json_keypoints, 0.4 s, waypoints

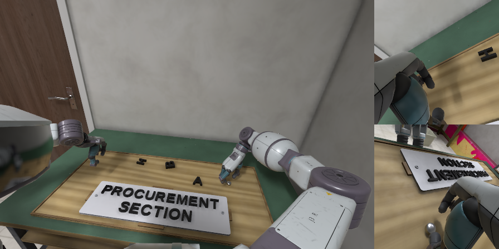R 681 -464 37, 1 2 -100, -52 85 1, 28, tips 24 24 133, 25 91 134, 9 54 93. L 724 204 115, -1 0 -100, -100 -1 1, 28, tips 24 -24 133, 25 -91 135, 9 -54 92. Base. Camera 28 -204 689, 89 -4 -46, -2 -100 5
{"right": {"points": [679.5, -466.8, 156.5, 693.6, -484.3, 36.2, 668.4, -443.4, 36.9], "thumb": [24.4, 24.3, 133.3], "index": [25.1, 91.3, 134.5], "middle": [8.7, 54.2, 93.1]}, "left": {"points": [724.2, 203.4, 235.3, 699.5, 203.6, 115.4, 747.6, 204.1, 115.1], "thumb": [24.2, -24.3, 133.4], "index": [24.7, -91.3, 134.8], "middle": [8.7, -54.3, 92.5]}, "base": [0.0, 0.0, 0.000]}

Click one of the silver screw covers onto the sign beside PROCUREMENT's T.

{"right": {"points": [680.4, -467.9, 145.7, 694.1, -487.7, 25.7, 668.6, -446.8, 25.7], "thumb": [24.4, 24.2, 133.4], "index": [25.1, 90.4, 134.6], "middle": [8.8, 54.2, 93.2]}, "left": {"points": [723.9, 203.6, 235.5, 698.7, 203.6, 115.7, 747.5, 204.3, 115.4], "thumb": [24.3, -24.7, 133.5], "index": [24.4, -90.4, 134.7], "middle": [8.8, -54.4, 92.1]}, "base": [-0.1, 0.3, 0.000]}
